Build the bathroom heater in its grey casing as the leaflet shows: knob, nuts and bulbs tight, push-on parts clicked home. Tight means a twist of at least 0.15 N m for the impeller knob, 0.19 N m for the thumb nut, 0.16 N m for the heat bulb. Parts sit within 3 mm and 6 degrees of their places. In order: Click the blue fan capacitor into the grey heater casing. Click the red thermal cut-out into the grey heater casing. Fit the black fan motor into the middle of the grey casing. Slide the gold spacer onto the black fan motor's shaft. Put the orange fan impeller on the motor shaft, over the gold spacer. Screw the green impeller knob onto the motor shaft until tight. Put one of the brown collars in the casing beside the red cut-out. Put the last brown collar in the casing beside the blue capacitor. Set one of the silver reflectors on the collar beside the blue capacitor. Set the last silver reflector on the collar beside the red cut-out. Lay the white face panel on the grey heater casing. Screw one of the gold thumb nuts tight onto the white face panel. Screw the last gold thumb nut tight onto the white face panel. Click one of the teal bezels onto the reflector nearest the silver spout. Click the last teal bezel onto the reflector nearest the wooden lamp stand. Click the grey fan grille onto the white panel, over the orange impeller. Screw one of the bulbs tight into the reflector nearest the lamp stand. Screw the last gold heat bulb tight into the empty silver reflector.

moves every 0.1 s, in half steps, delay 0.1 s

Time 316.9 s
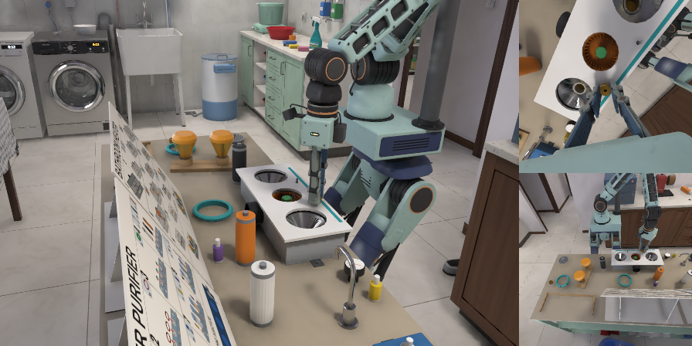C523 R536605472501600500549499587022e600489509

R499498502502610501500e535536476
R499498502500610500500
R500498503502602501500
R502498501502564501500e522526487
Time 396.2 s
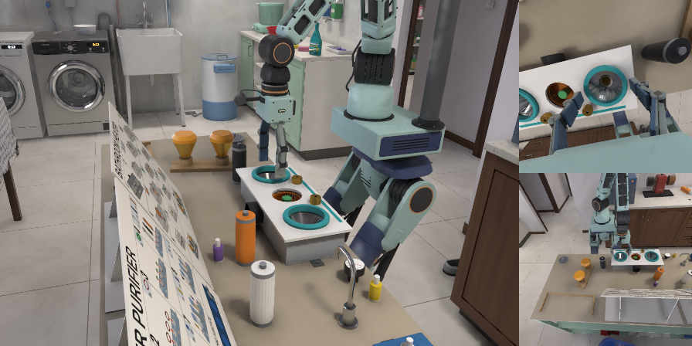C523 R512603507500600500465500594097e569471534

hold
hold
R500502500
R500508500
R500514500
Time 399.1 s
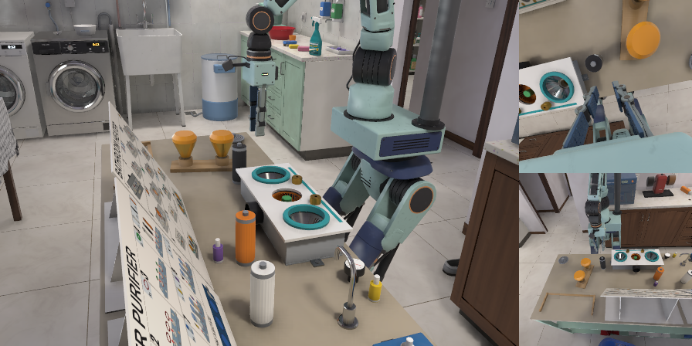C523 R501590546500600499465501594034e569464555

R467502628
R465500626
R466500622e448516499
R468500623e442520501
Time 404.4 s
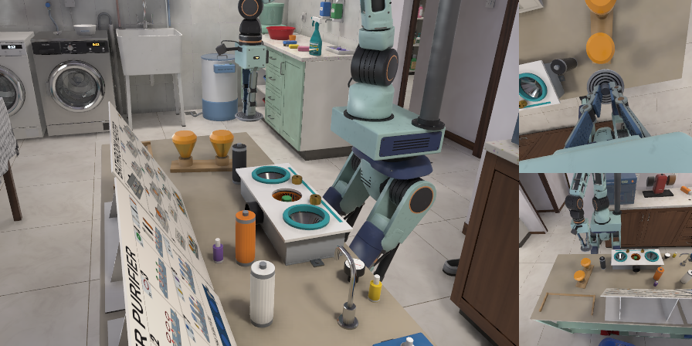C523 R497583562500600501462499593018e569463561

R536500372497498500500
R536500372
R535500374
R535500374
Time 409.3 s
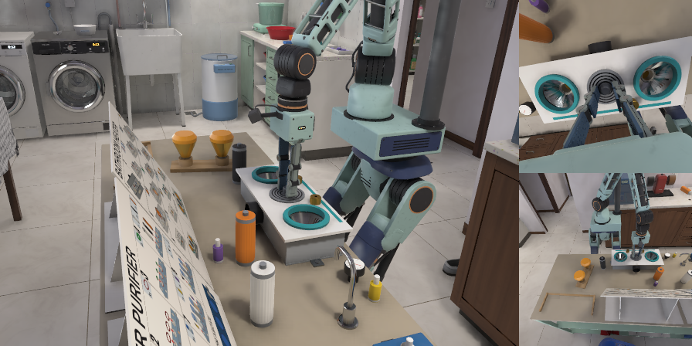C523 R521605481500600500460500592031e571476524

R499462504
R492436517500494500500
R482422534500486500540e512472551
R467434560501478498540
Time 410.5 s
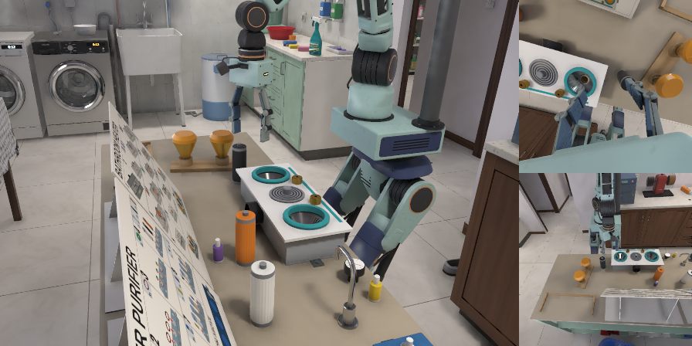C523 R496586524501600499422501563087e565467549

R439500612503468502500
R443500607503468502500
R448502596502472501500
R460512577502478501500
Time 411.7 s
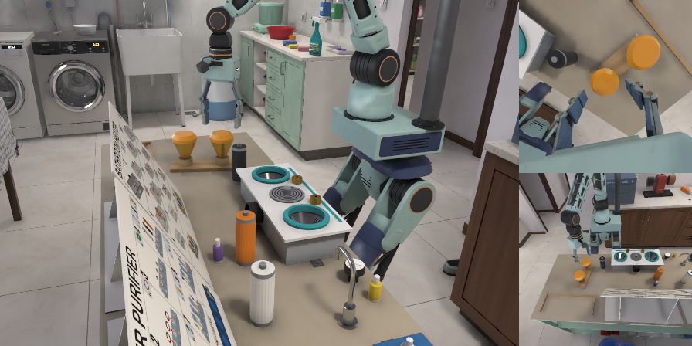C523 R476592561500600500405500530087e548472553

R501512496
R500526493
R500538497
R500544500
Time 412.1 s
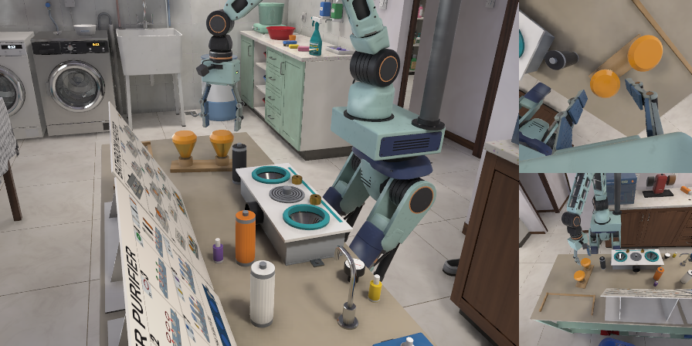C523 R476595560500600500405500530087e546473552

R500536500
R500524500
hold
R500502500
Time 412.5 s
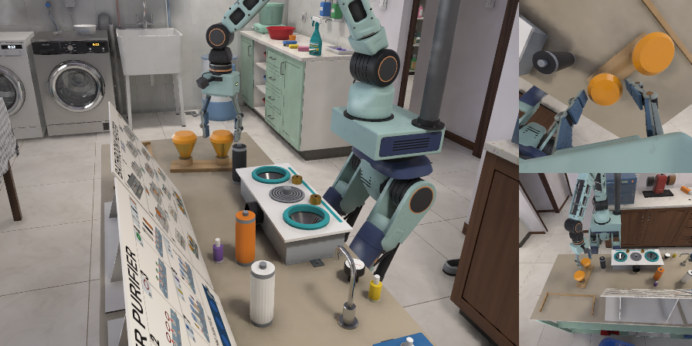C523 R476602560500600500405500531087e542475551

hold
hold
R500500500500500500479
hold
hold
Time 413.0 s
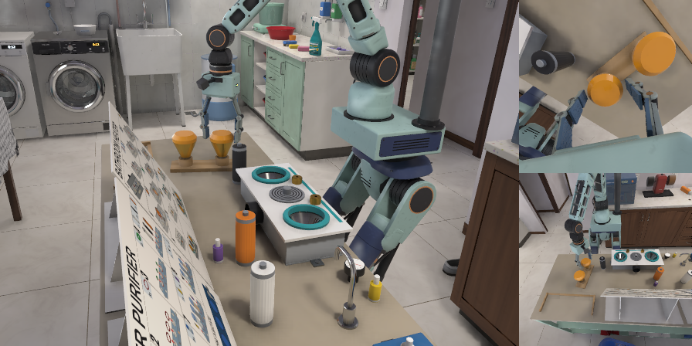C523 R476603560500600500405500530086e542475551

hold
hold
hold
R500492500500500500495e506498492
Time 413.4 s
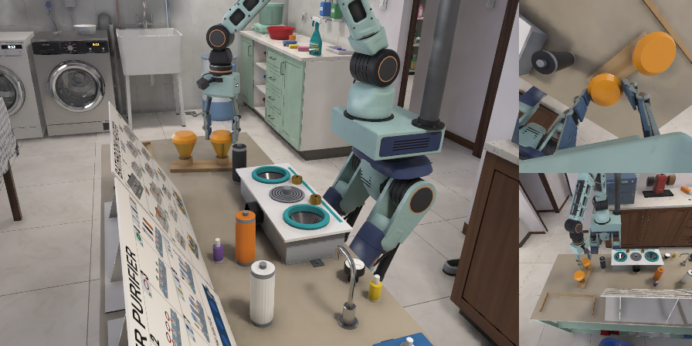C523 R476603560500600500405500530071e542475551

R500476500
R501448498500498500500
R502418497500496500500
R507402490500478500500
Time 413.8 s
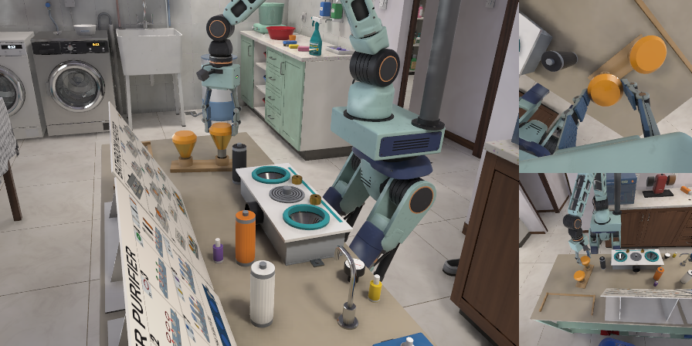C523 R476594560500600500404500529071e545473551

R514398481501452498500
R525404464501434498500
R535418446501430498500
R546436429501428498500
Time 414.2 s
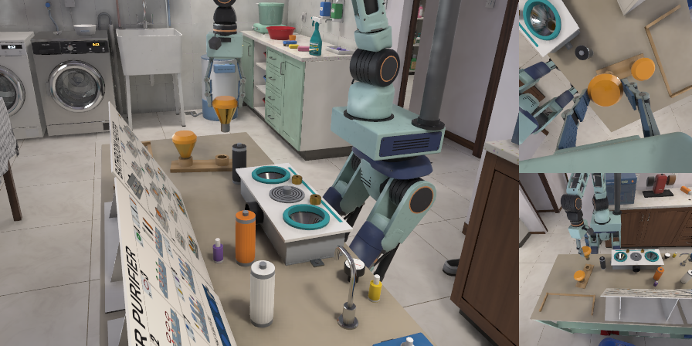C523 R480573554499600500400499492071e558467558

R555458416500426497500
R561476408500424497500
R562488407500426497500
R563498405498426499500
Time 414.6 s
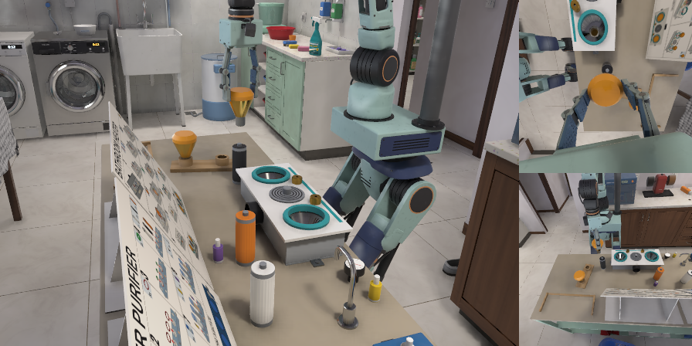C523 R493565536500600501421500439071e569463562

R563502405498428499500
R557510413498432499500
R550524427500440497500
R538540443500446497500
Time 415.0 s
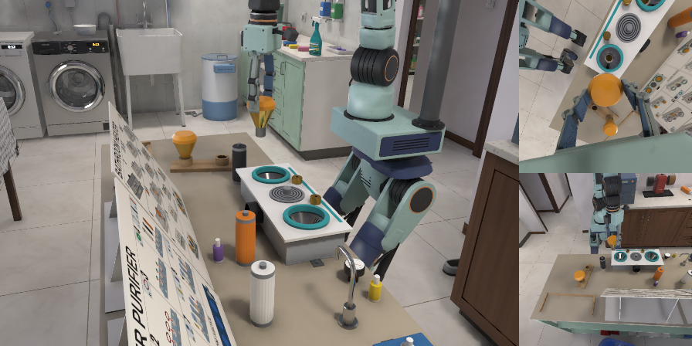C523 R506566516500600501463501407071e573463562

R527552458498450499500
R518564473499452502500
R510572487499454502500
R504570495500466500500
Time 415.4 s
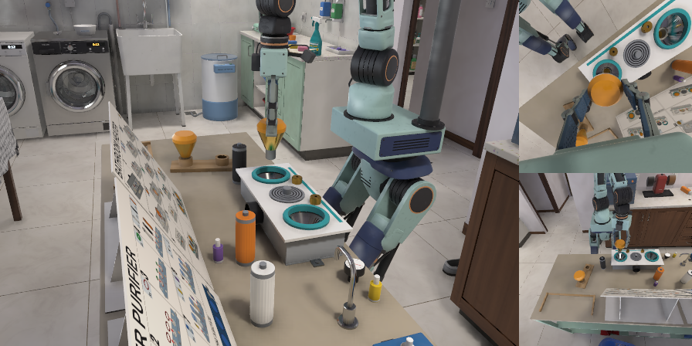C523 R512579508501600501501501400071e570464557

R501566498e480512467
R500554500
R500536500
R499518502
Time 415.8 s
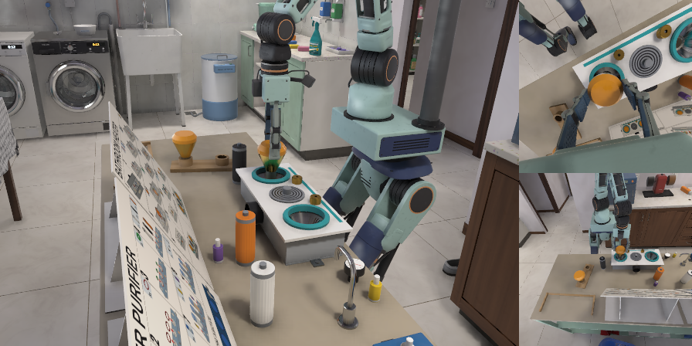C523 R512592508501600501512501401071e566466550

hold
hold
hold
R500508497498498499500
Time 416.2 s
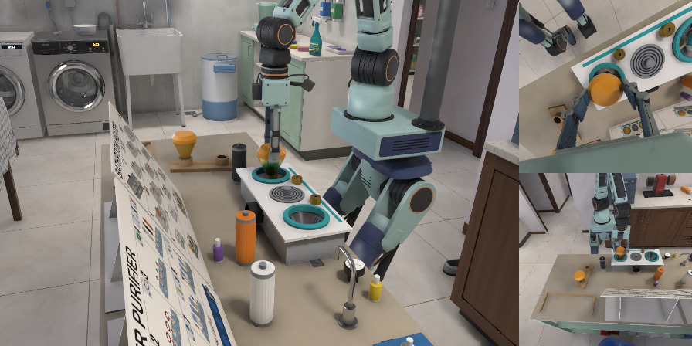C523 R512593508501600501512501401071e565467549

R500518497
R500520497498500499500
R501516498
R500514500
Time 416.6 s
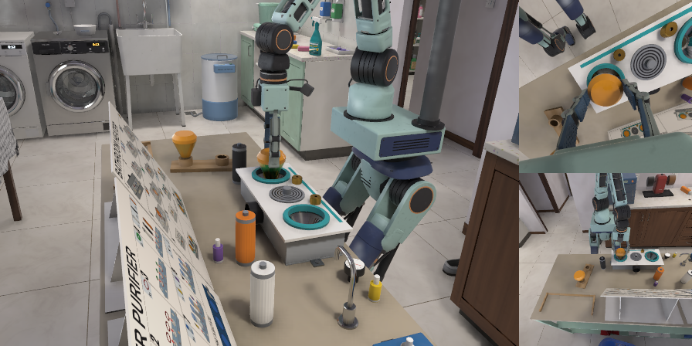C523 R512597508501600500512500401071e563468548

R500514500
R498514499
R500514500
R500512500
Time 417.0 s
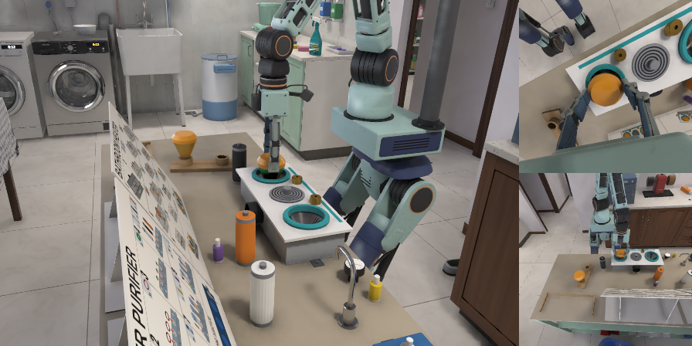C523 R512600508501600500513500401071e561469546

R500510500
R500506500
hold
hold
R500504500500550500500
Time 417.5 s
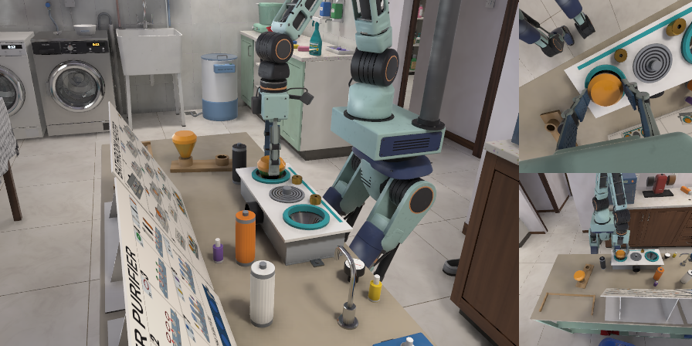C523 R512601508501600500512500401071e560469545

R500504500500598500500
R500504500500612500500e514502478
R500504500500614500500
R500504500500616500500
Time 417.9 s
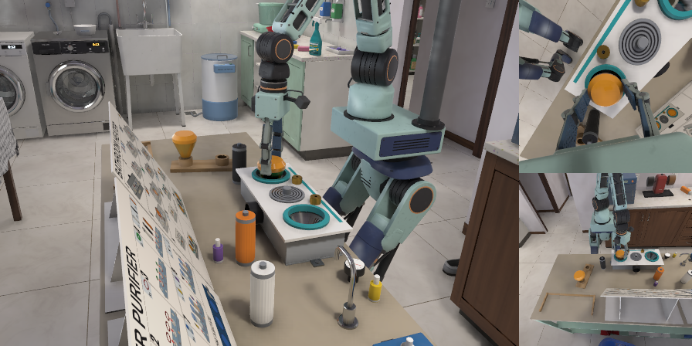C523 R512601508501600499456500410071e562469543

R500504500501618498500
R500502500501618498500
R500502500501616498500e516508475
R500502500500616497500
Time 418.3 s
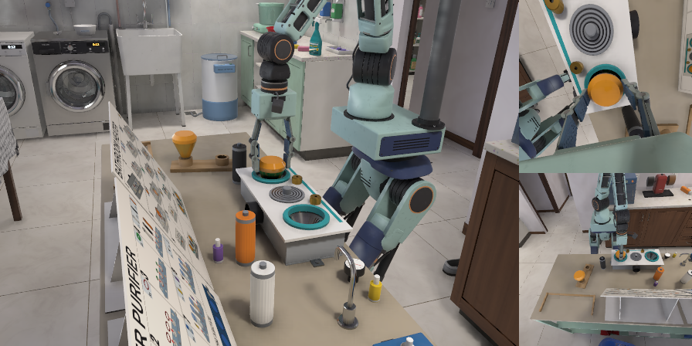C523 R512602508500600500401500488071e567470538

R500502500500614497500
R500502500500616497500
R500502500500616497500e517512468
R500502500500614497500
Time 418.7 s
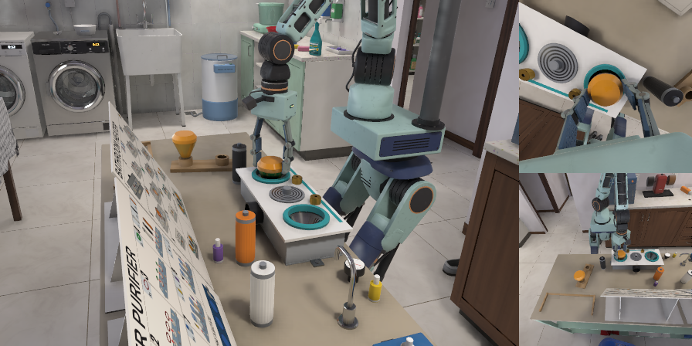C523 R512602508500600500421500561071e569471534

R500502500498614499500
R500502500498616499500
R500502500498616499500e522518464
R500502500498616499500
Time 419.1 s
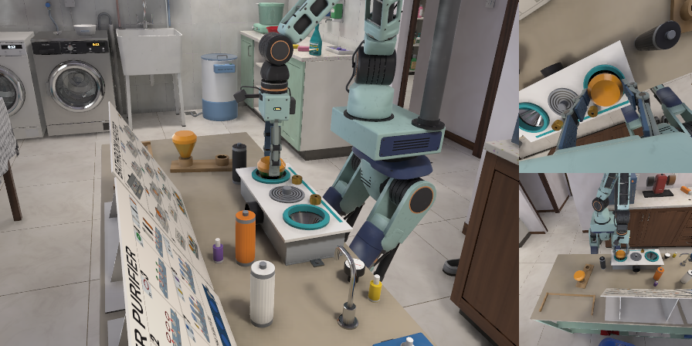C523 R512602508501600501496499600071e574474527

R500502500498616499500
R500502500499614502500e527524460
R501502498499614502500
R501502498500616500500
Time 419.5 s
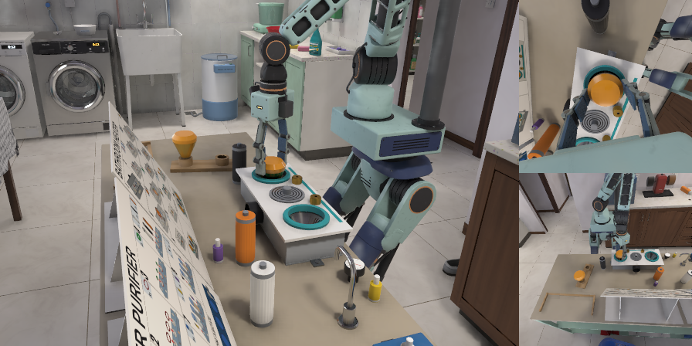C523 R512602508502600500575499566071e579478519

R501502498500614500500e531538456
R501502498502616501500
R501502498503606500500
R501502498500566500500
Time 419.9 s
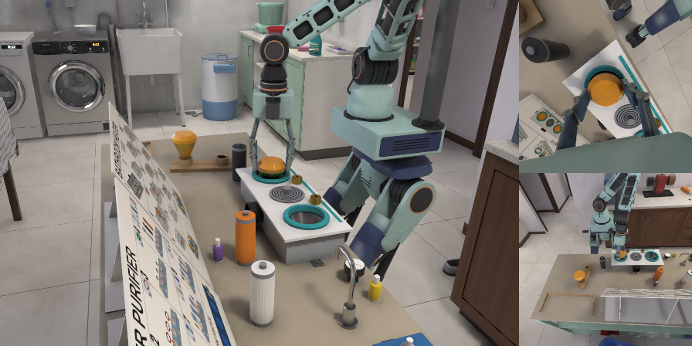C523 R512602508501600500596499473071e587488507

R501500498500522500500
hold
hold
R501502498500498500510
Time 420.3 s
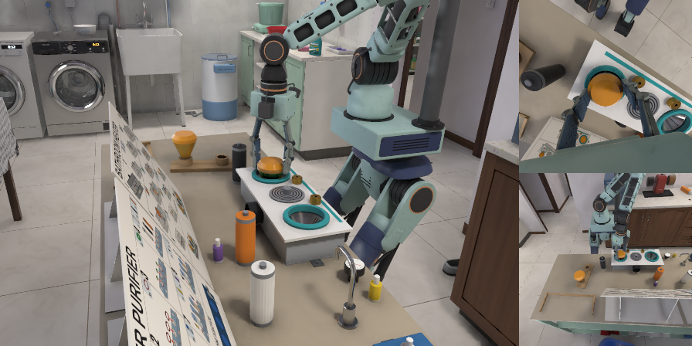C523 R512602508501600500589499455071e588489506

R501502498500498500509
hold
hold
R499500502500492500500
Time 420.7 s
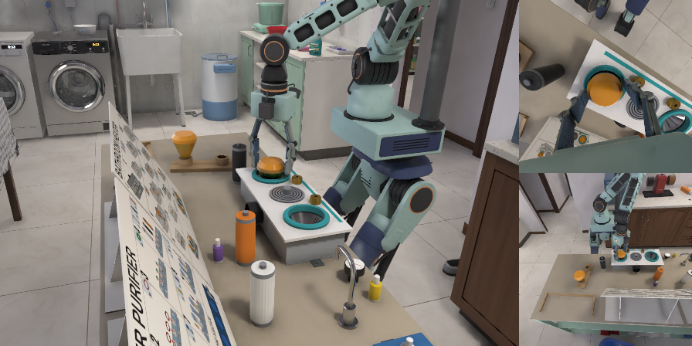C523 R512602507501600500589499455080e588489506

R500500500500454500500
R500500500500414500500e484472528
R499498502500396500500
R499498502500394500500
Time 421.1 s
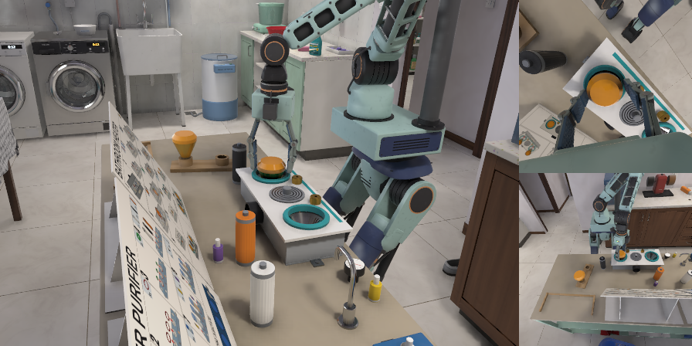C523 R512603507501600500599499488080e585486510

R500500500499394502500
R500500500499394502500e477472538
R500500500500394500500
R500500500500394500500
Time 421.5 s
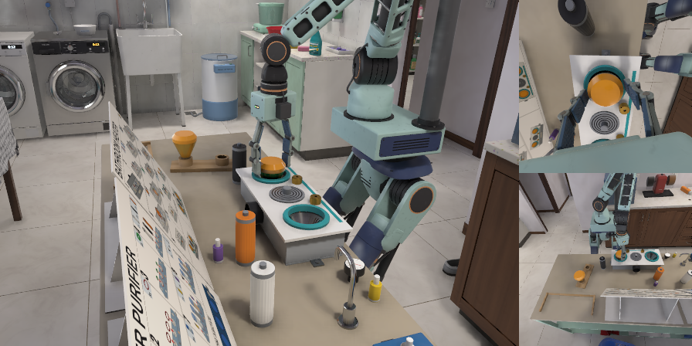C523 R512602508501600500577500564080e580479519

R500500500500392500500
R500498500500396500500e480484530
R498498499499396502500
R500500500500394500500
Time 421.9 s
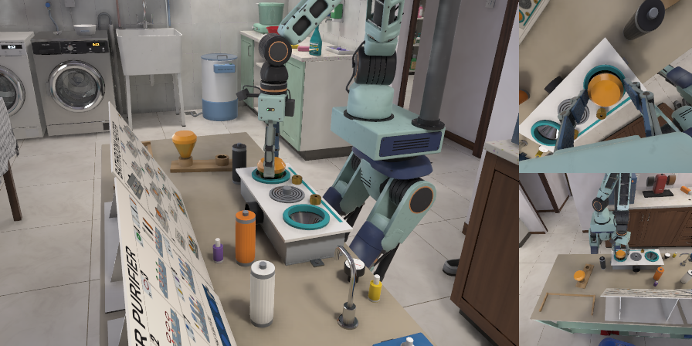C523 R512602507501600500506500600080e574474526

R499500502500394500500
R500500500500396500500e483492522
R502500501500394500500
R500500500499394502500
